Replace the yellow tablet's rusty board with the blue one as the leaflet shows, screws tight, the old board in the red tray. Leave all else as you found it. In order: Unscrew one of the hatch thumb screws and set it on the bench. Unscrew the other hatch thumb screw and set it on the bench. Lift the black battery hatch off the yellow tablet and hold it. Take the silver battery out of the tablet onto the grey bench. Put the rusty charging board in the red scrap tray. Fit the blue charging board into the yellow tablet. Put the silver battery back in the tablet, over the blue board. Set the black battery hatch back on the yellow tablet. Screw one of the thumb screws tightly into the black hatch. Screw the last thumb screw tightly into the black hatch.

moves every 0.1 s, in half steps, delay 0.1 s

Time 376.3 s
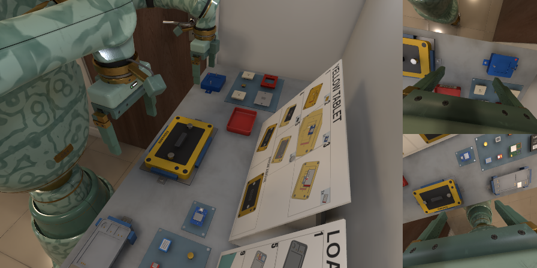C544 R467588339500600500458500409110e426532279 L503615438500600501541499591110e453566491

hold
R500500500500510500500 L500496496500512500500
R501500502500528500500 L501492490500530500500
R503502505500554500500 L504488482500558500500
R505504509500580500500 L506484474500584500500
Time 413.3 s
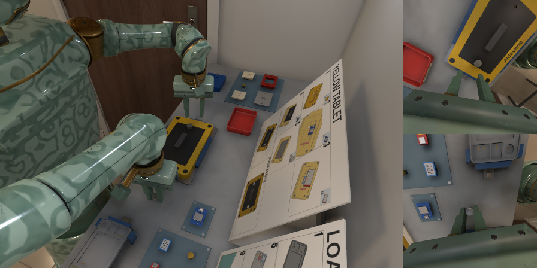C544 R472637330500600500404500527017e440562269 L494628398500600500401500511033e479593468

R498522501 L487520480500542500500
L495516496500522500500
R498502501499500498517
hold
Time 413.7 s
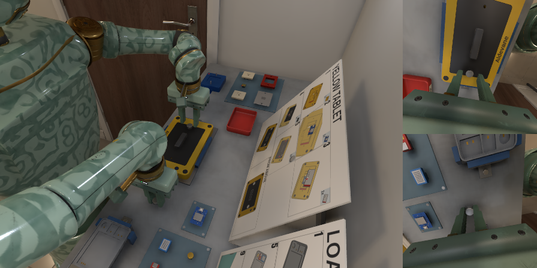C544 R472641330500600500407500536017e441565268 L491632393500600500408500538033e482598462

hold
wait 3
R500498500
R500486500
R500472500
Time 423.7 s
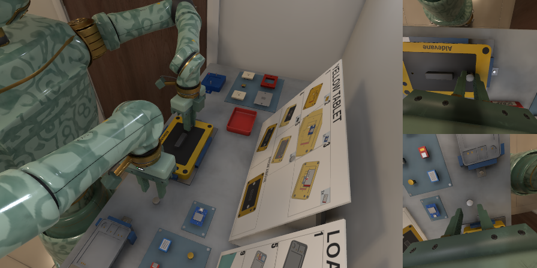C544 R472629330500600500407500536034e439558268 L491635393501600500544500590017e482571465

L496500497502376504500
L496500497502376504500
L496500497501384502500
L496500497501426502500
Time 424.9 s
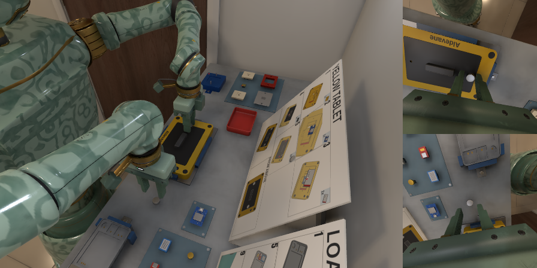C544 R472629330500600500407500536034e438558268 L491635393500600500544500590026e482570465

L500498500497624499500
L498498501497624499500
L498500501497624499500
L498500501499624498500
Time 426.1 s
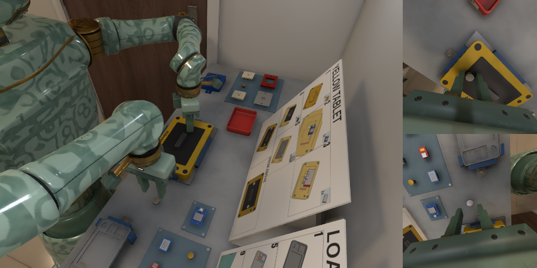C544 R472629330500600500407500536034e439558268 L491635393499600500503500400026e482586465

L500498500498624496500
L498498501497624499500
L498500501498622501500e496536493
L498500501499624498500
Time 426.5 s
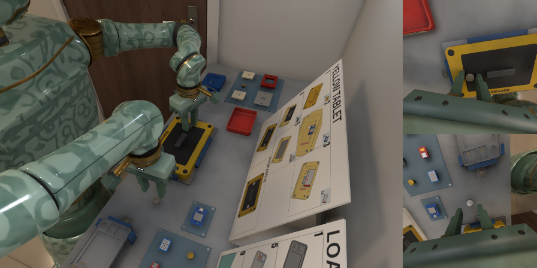C544 R472629330500600500407500536034e439558268 L491635393499600500425500434026e482591465

L500500500499624498500
L500500500497624499500
L500500500498614501500
L498498501500574500500
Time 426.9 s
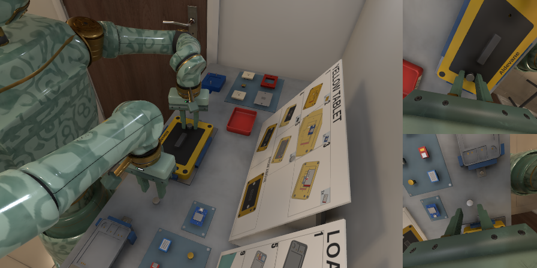C544 R472629330500600500407500536034e438558268 L491635393500600500401500516026e481598463

hold
hold
hold
hold
L500500500500452500483
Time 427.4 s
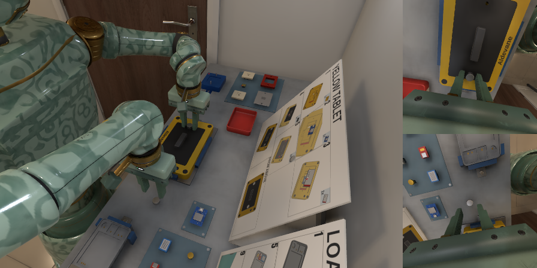C544 R472629330500600500407500536034e438558268 L491635393500600501407499538026e481600462

L500500500500402500500e502480508
L498500501502378499500
L498500501503376501500
L497500499503376501500
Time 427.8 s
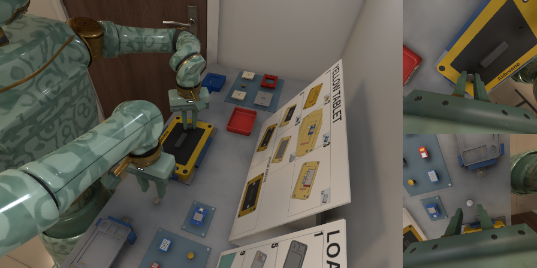C544 R472629330500600500407500536034e439558268 L491635393500600500404500473017e481597464

L497500499501376502500
L499500498501376502500
L500500500501376502500
L500500500501376502500
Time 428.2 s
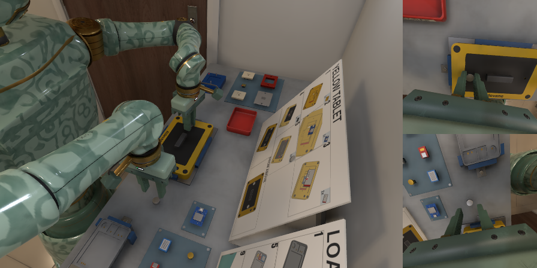C544 R472629330500600500407500536034e439558268 L491635393500600500460500408017e482590465

L499500498503376501500
L499500498504376503500
L499500498502376504500
L499500498501378502500
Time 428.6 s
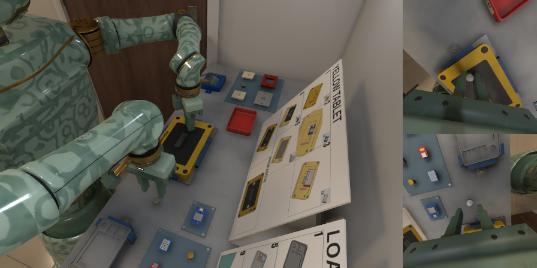C544 R472629330500600500407500536034e439558268 L491635393500600500546500411017e482584465

L497500499503378501500
L497500499503378501500
L497500499502376504500
L497500499502376504500
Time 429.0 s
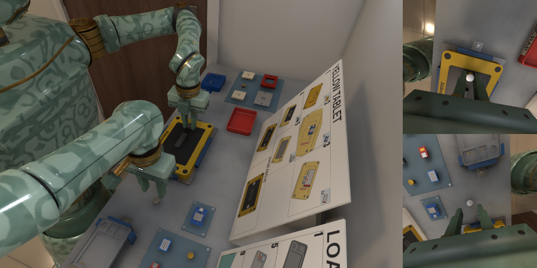C544 R472629330500600500407500536034e439558268 L491635393501600500598499478017e482578466

L497500499502376504500
L497500499502376504500
L497500499502376504500
L497500499502376504500e500482496
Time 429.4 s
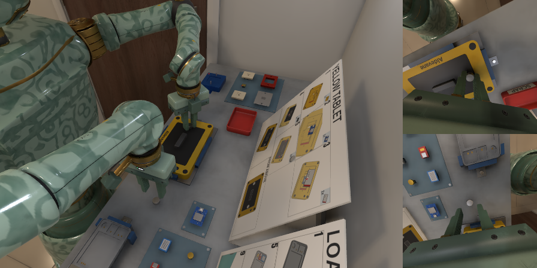C544 R472629330500600500407500536034e439558268 L491635393501600500578499563017e482573465

L496500497501376502500
L496500497501376502500
L496500497501376502500
L496500497502378504500
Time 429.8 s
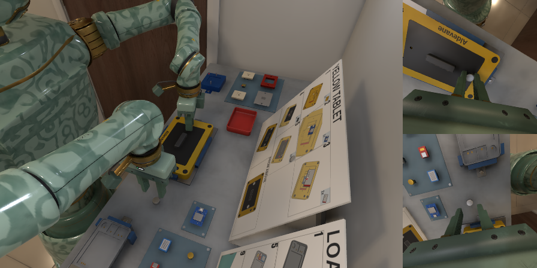C544 R472629330500600500407500536034e439558268 L492635393501600500501500600017e482568465

L496500497502384504500
L496500497501426502500
L496500497501478502510
L496500497500544500500
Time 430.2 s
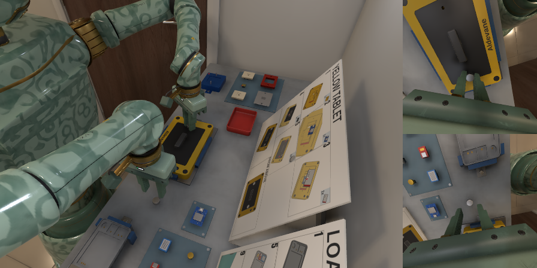C544 R472629330500600500407500536034e439558268 L492635393500600500440500580017e482564464

L499500498499596498500
L500500500497620499500
L500500500497624499500
L500498500497624499500
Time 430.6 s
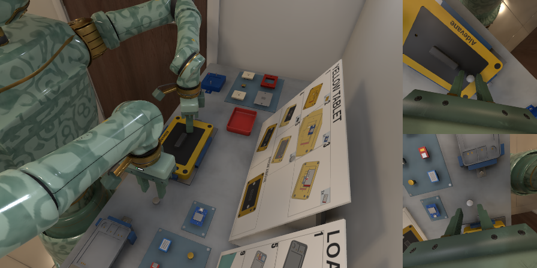C544 R472629330500600500407500536034e438558268 L491635393500600500501500600027e482567464

L498498501499624498500
L498498501499624498500
L498500501497624499500
L501500502497624499500
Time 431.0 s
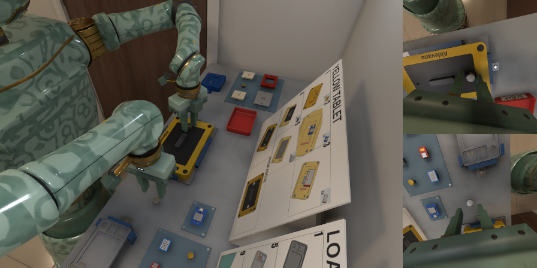C544 R472629330500600500407500536034e438558268 L491635393500600500578500562027e482572465

L501500502497624499500
L500500500499622498500
L497500499499622498500
L497500499497624499500
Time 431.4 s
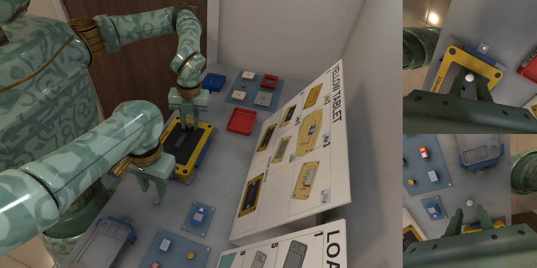C544 R472629330500600500407500536034e438558268 L491635393500600500598500479027e482578466

L498498501497624499500
L501498502496624497500
L500500500498624496500
L498500501499624498500
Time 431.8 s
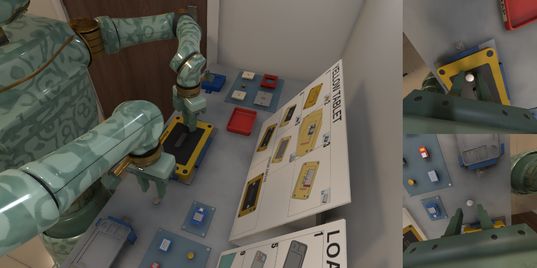C544 R472629330500600500407500536034e438558268 L491635393500600499546499411027e482583466

L498498501499624498500
L500498500497622499500
L500500500497622499500
L500500500497624499500
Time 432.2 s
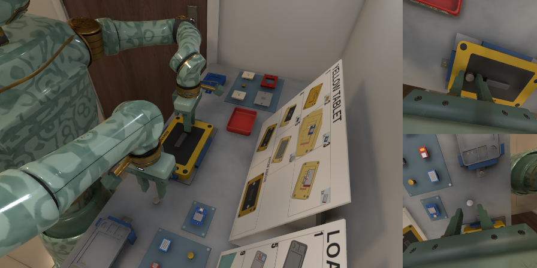C544 R472629330500600500407500536034e438558268 L491635393500600500461500408027e482588465

L498500501499624498500
L498500501499624498500e498536492
L498500501499624498500
L500500500498624501500
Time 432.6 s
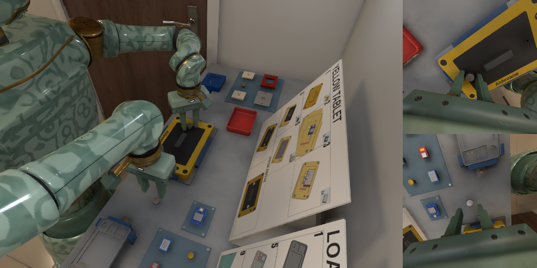C544 R472629330500600500407500536034e439558268 L491635393500600500404500473027e481594464

L500498500497614499500
L498498501499574498500
hold
hold
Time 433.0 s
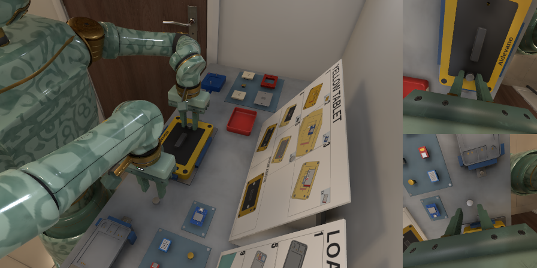C544 R472629330500600500407500536034e439558268 L491635393500600500407500538027e481600463

hold
L499500498501450502482
L499500498501402502500
L500498500501378502500e502472508
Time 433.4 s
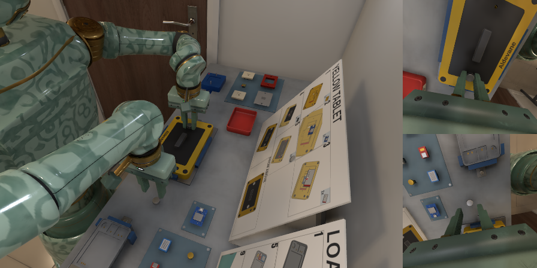C544 R472629330500600500407500536034e439558268 L491635393500600500401500516017e481599463

L500498500503376501500
L500498500503376501500
L498498501503376501500
L497498499503376501500
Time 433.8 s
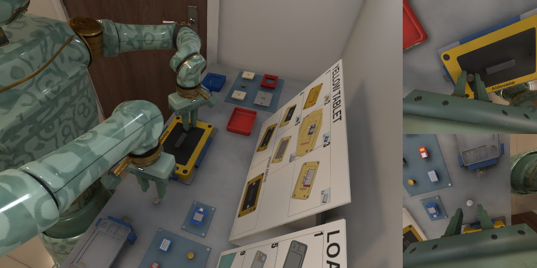C544 R472629330500600500407500536034e439558268 L491635393500600500425500434017e482593464

L497500499503378501500
L497500499503378501500
L497500499503376501500
L497500499501376502500
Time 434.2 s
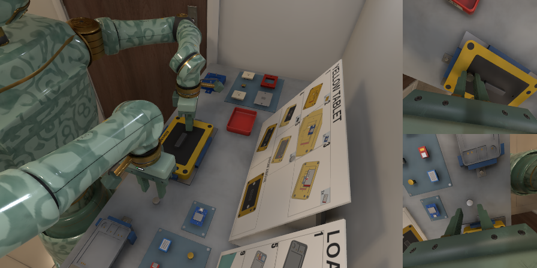C544 R472629330500600500407500536034e439558268 L491635393500600500503500400017e482587465

L497500499501376502500
L497500499502376504500
L497500499504376503500
L497500499504378503500
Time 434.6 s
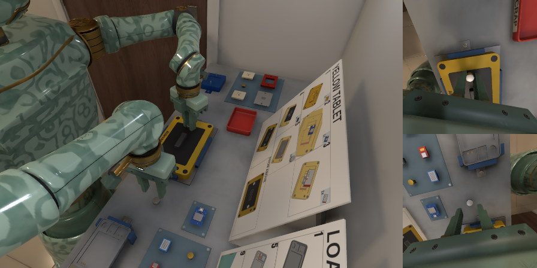C544 R472629330500600500407500536034e439558268 L491635393500600499580499440017e482581466

L497500499501378502500
L497500499501376502500
L497500499502376504500
L497500499502376504500
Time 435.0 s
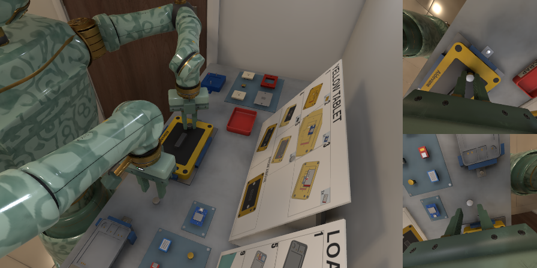C544 R472629330500600500407500536034e439558268 L491635393501600500597499523017e482576466

L497500499502376504500
L497500499501378502500
L496500497501378502500
L496500497501376502500
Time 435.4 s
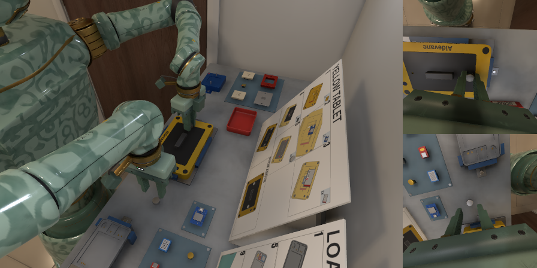C544 R472629330500600500407500536034e439558268 L492635393501600500544500590017e482570465

L496500497502376504500
L496500497502378504500
L496500497501384502500
L496500497501424502500
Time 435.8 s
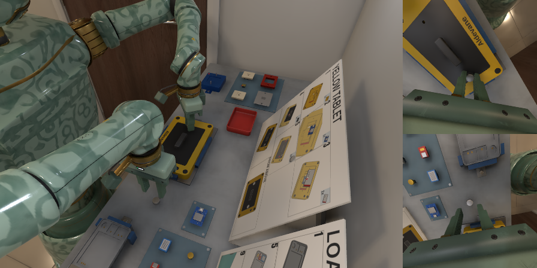C544 R472629330500600500407500536034e439558268 L492635393500600500459500591017e482565464

L496500497501478502510
L496500497500544500509
L499500498499594498500
L500498500497620499500
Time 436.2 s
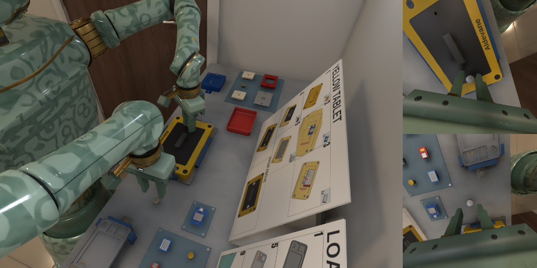C544 R472629330500600500407500536034e438558268 L491635393500600500459500591026e482563463

L501498502497624499500
L501500502497624499500
L498500501499624498500
L498500501499624498500
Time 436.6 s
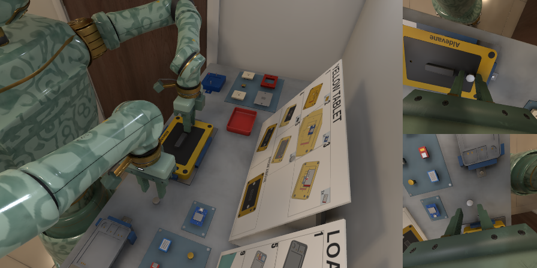C544 R472629330500600500407500536034e438558268 L491635393500600500544500590026e482569465

L498498501497624499500
L500500500497624499500
L500500500499622498500
L500500500499622498500
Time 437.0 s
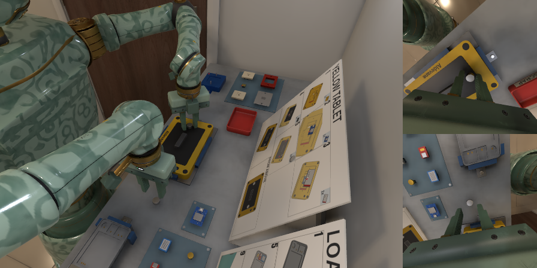C544 R472629330500600500407500536034e438558268 L491635393500600500597500523026e482574465

L498498501497622499500
L498498501497624499500
L498498501497624499500
L499500498499624498500
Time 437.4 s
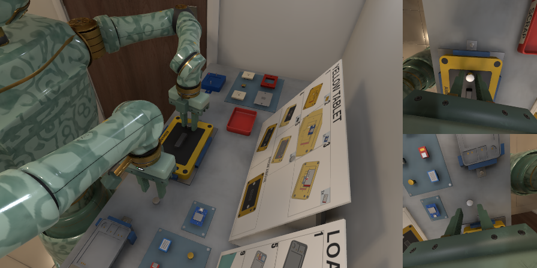C544 R472629330500600500407500536034e438558268 L491635393500600500580500440026e482580466

L500500500499624498500
L500500500497624499500
L498500501497624499500e497534499
L498500501497624499500
